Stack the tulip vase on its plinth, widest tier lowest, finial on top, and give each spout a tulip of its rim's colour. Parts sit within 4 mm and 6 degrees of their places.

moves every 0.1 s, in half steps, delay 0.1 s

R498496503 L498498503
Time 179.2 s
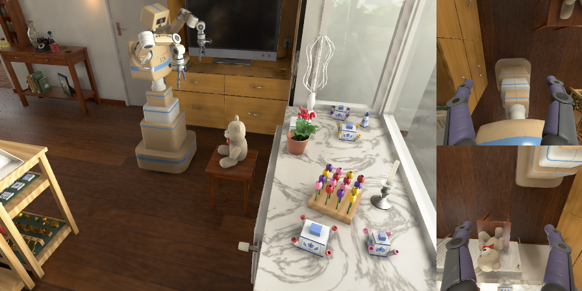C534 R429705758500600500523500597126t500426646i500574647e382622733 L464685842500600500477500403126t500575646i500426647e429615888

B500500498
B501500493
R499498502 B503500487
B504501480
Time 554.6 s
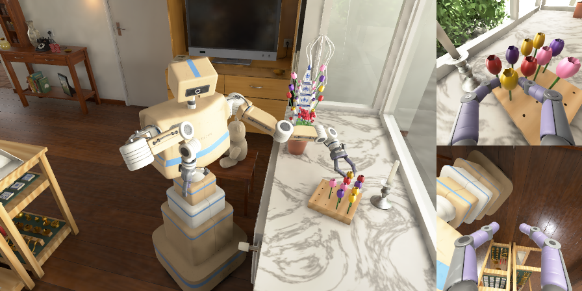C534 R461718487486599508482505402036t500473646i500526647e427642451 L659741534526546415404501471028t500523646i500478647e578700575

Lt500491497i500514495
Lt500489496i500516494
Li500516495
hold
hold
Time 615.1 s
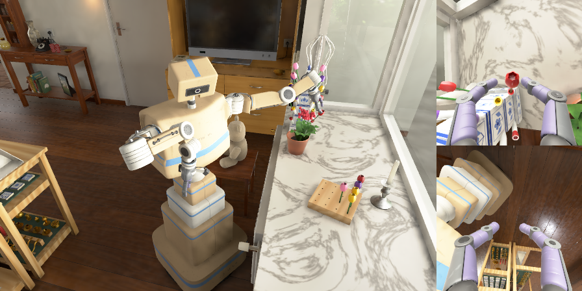C534 R461718487486599508482505402036t500473646i500526647e427643451 L660717670551585513468533411042t500529646i500471646e588674625

L555466464492512480500
L568462454488514475500
L572458445484518473500
L567456441479520474500
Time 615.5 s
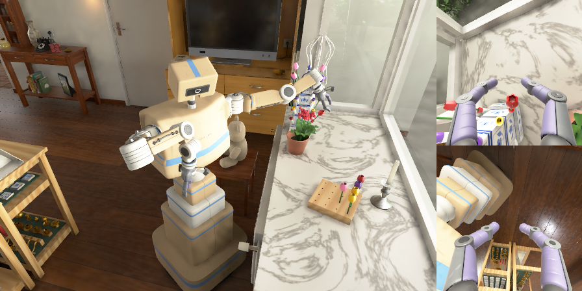C534 R461718487486599508482505402036t500473646i500526647e427643451 L672711662562578505466532412042t500529646i500471646e589670623

L557456439477522477500
L540456440475522484500
L518458443475522491500
L500464450477518495500e495492511
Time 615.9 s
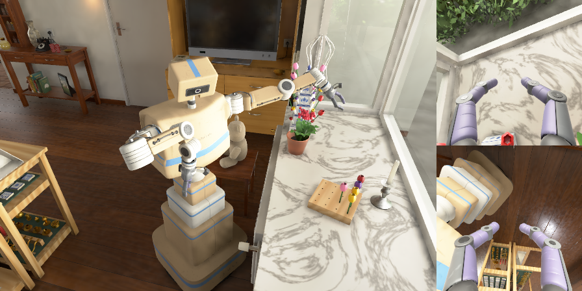C534 R461718487486599508482505402036t500473646i500526647e427643451 L685702649572568483457524413042t500529646i500471646e587664628

L489472459482514498500e499498497
L484480470490510501500e502496494
L487486484494506501500e500496500
Le500500500
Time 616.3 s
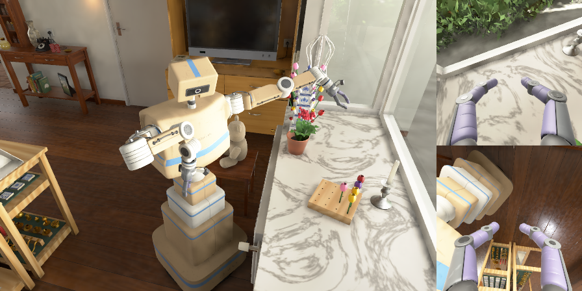C534 R461718487486599508482505402036t500473646i500526647e427642451 L684697640570564468448514416042t500529646i500471646e586663629

hold
hold
B500500499
B501499490
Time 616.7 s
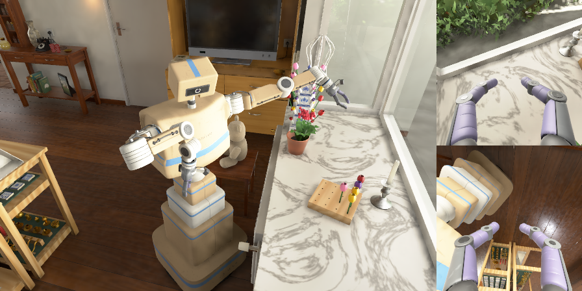C534 R461718487486599508482505402036t500473646i500526647e427642451 L684696639569564466447513416042t500529646i500471646e586662629

B503498475
B505497458
B507496445
B508495435
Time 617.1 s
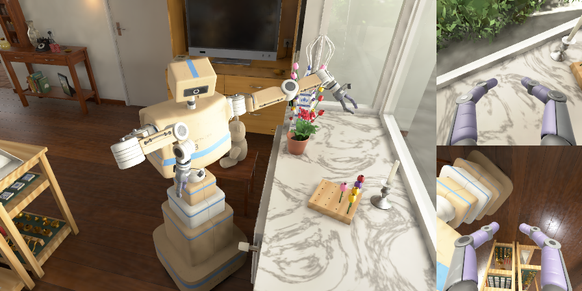C534 R454718485487599509473505404036t500473646i500526647e419643452 L690696617566563460440513421042t500529646i500471646e590662619

B508494434
B507494437
B506495446
B504497461
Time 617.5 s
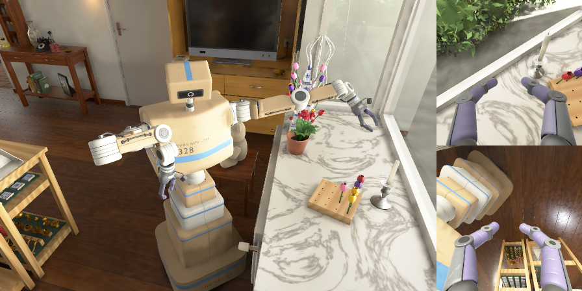C534 R439718484489599511456505410036t500473646i500526647e399643457 L695696570558564449426513434042t500529646i500471646e598662589

B503499478
hold
hold
hold
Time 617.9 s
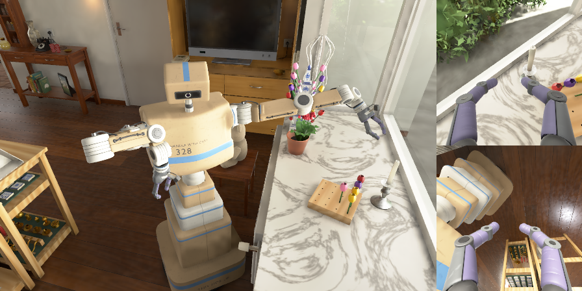C534 R435718484490599512451505413036t500473646i500526647e391642461 L695696556555564446423513438042t500529646i500471646e599662578

hold
hold
hold
hold
L488520504494502501500
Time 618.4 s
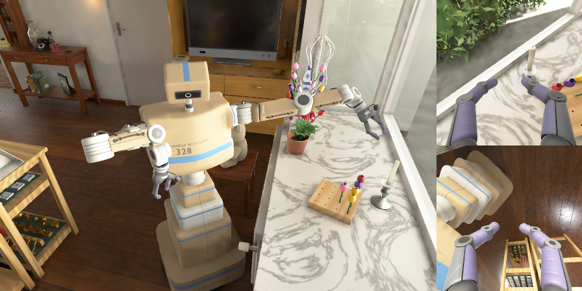C534 R435718484490599512451505413036t500473646i500526647e391642460 L695696556555564446423513438042t500529646i500471646e599662578

L480546506491506503500
L470570502487512506500
L458584494485516509500
L449580479487522508500
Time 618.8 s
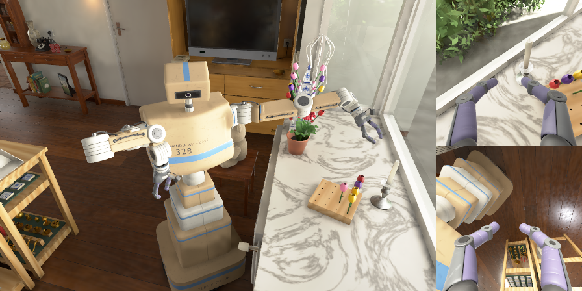C534 R435718484490599512451505413036t500473646i500526647e391642460 L692705556551561439420508441042t500529646i500471646e600667580

L443572460490526508500
L438556442494530506500
L435544428496532502500
L436532422498532499500
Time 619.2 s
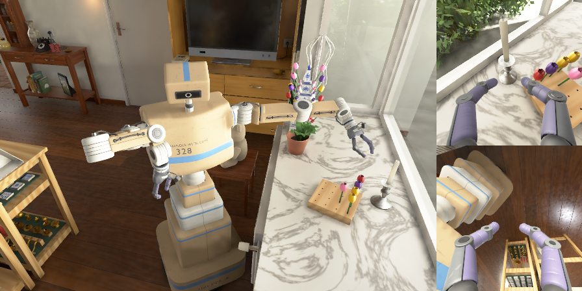C534 R435718484490599512451505413036t500473646i500526647e391643461 L681721548536558427411499455042t500529646i500471646e600674581

L445520430501526498500
L458512444501520498500
L471510460501514498500
L483506479501508498500
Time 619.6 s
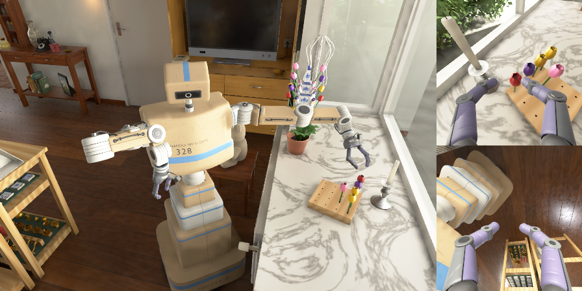C534 R435718484489599512451505413036t500473646i500526647e391642460 L671727533523557421404500473042t500529646i500471646e600677574

hold
L496496499
hold
hold
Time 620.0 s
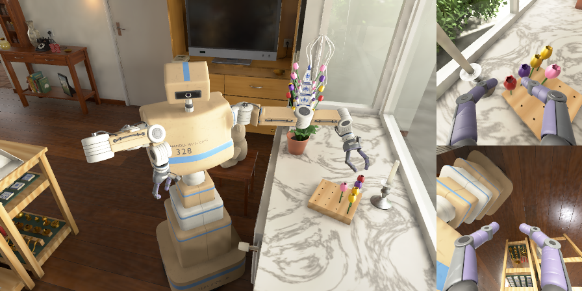C534 R435718484489599512451505413036t500473646i500526647e391642461 L669729530520557421403501476042t500529646i500471646e600678572

hold
hold
L496514495502500501500
L497534486
L498542484
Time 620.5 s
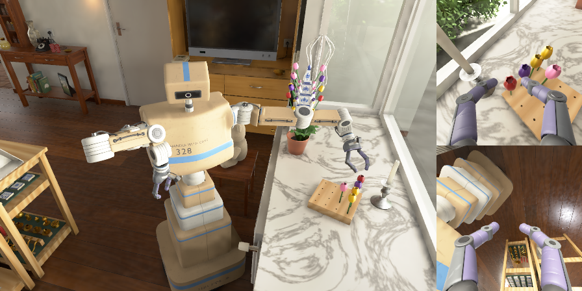C534 R435718484490599512451505413036t500473646i500526647e391642461 L669730530520558421403501476042t500529646i500471646e600679572

L499536487
L498530492
L500524493
L499514494
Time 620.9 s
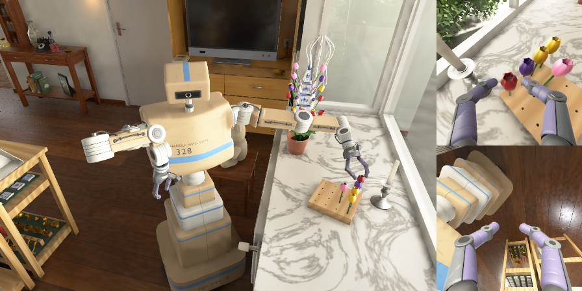C534 R435718484490599512451505413036t500473646i500526647e391642461 L669739527520558421403500476042t500529646i500471646e599684571

hold
hold
hold
Lt500496500i500505500
hold
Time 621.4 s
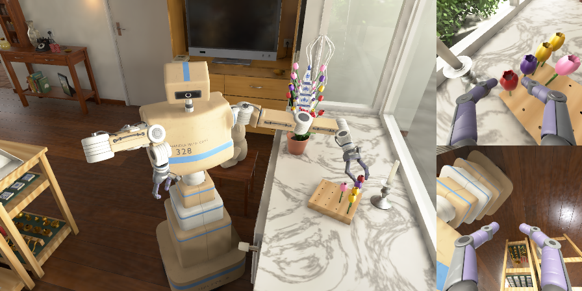C534 R435718484490599512451505413036t500473646i500526647e391642461 L670741526520558421403501476041t500529646i500471646e599685571

Lt500496500
Lt500496500i500505500
Lt500496500i500505500
Lt500496500
Lt500499500i500501500
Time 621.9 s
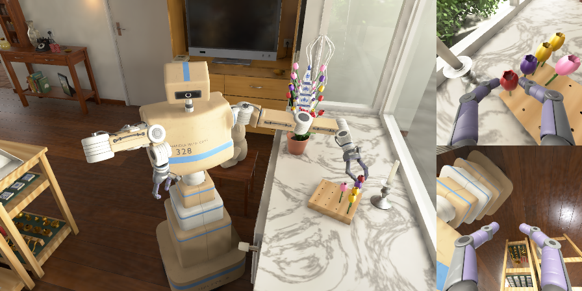C534 R435718484489599512451505413036t500473646i500526647e391642461 L670741526520558421403501476030t500524646i500477647e599685571

Lt500496499i500507498
Lt500492497i500513495
Lt500489496i500517494
Li500515495
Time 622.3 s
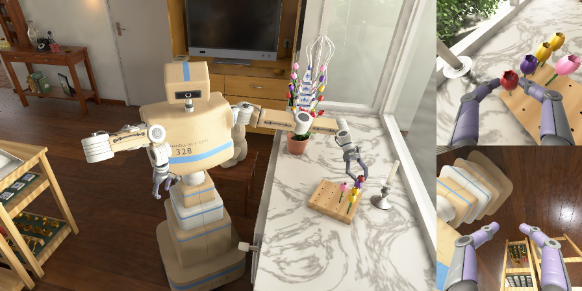C534 R435718484489599512451505413036t500473646i500526647e391642461 L670741526520558421403501476026t500522646i500479646e599685571

Lt500489496i500515495
Lt500489497
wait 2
L496472502
L496450502
